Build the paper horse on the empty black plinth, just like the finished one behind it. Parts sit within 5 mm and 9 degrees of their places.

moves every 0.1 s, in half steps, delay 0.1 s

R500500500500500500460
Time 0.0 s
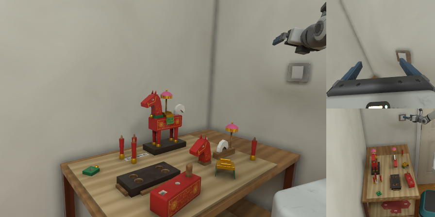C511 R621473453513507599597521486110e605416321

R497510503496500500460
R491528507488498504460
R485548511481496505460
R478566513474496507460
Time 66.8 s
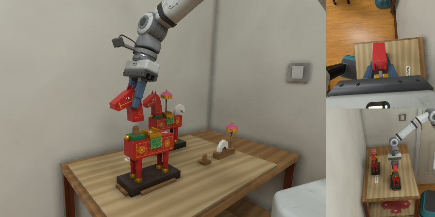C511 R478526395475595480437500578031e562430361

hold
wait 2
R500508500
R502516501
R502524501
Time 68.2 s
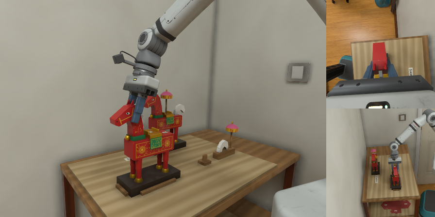C511 R478536395475595480437500578031e558433363

hold
R500500500500500500513
hold
hold
hold
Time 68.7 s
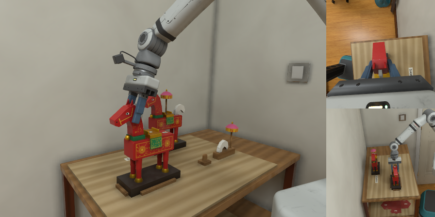C511 R478536395475595480437500578044e558433363

hold
hold
R506480502
R512458509
R517436513
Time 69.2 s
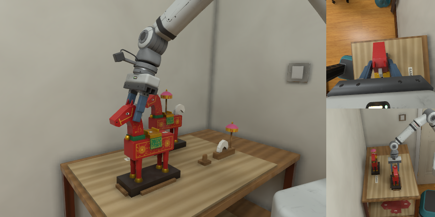C511 R479532396475595480437500578044e561431362

R520428514
R521426517
R524436520500500500487
R538470530503500497500
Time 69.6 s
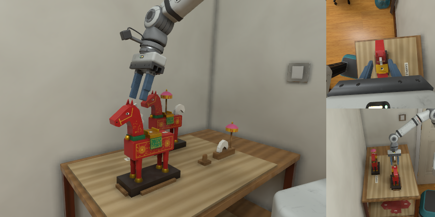C511 R484517399475595480437500578044e567427360

R553502540507500492500
R571526551509500488500
R580538559509500487500
R585544563512500485500
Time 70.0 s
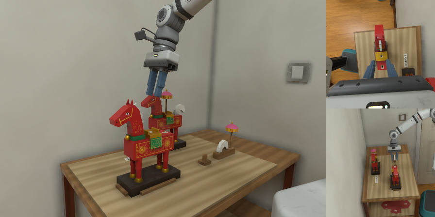C511 R495520408480597485437499578031e571426361

R584546565513500483500
R583546562513500483500
R583546562515498484500
R584548560515498484500
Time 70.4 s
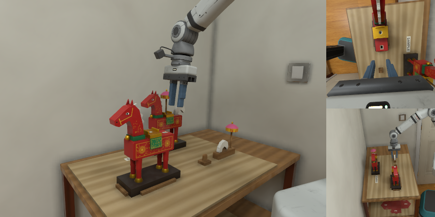C511 R516531423493600495437499578031e574427367

R584550560515500482500
R581550561515500482500
R581550561515500482500
R581550561513500483500
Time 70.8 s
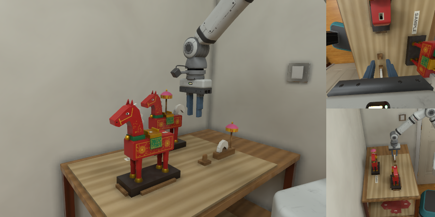C511 R534542436505600505437499578031e575429373

R582552559513500483500
R580554559515500484500
R578554558515500484500
R572552553511500487500
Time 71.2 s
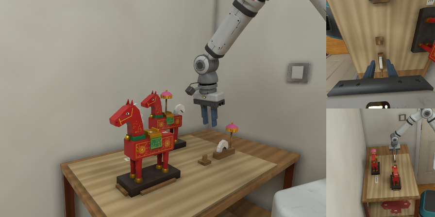C511 R552553448517598514437500578031e576433382

R561548547511500489500
R545540534507500492500
R526530521505500493500
R512516509
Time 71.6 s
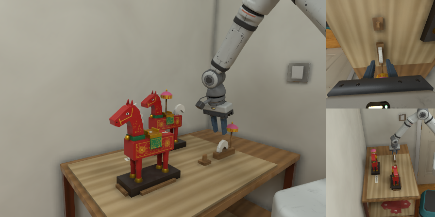C511 R562562456523595519437500578031e577438389

hold
R500498500502500501500
R500498500
hold
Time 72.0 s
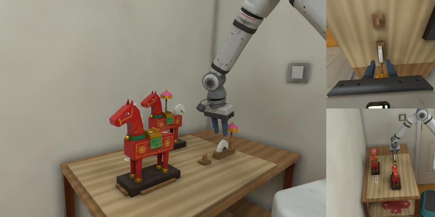C511 R562563456523595520437499578031e577438389

R500502500500500500497
R503514503500500500496
R506528507
R512540509500500500497
R512544509
